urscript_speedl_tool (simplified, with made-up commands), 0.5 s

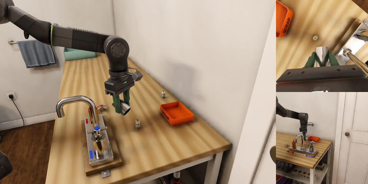R -75 341 578, 1 100 1, -58 1 -82, 42. Camera 1262, -2 44 90, 100 5 0

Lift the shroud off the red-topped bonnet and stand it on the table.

speedl(in_tool([-0.081, -0.101, 0.070, 0.18, -1.41, 0.45]), a=5)
rq_move(181)
